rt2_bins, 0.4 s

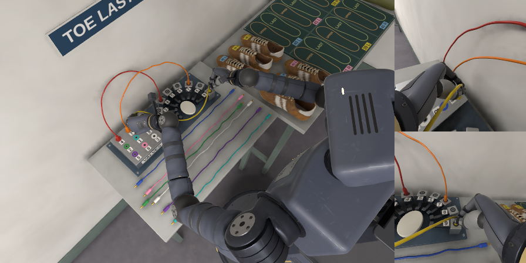R 609 -180 97, 27 37 -89, 92 -36 13, 0, tips 15 40 126, 17 52 126, 6 44 68, -10 41 60, -22 40 55. L 715 165 119, 73 -22 -65, -29 -96 0, 0, tips 15 -38 125, 17 -52 126, 7 -44 74, -10 -41 66, -21 -39 60. Base. Camera 110 329 1056, 35 -29 -89, -69 -73 -3

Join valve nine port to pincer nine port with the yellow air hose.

0 128 128 128 128 128 128 255 128 131 126 129 124 126 128 128 127 128 128 128 128 128 127 132 123 125 131 135 128 255 129 121 125 129 135 125 128 128 126 128 128 125 129 128 126 128 128 128
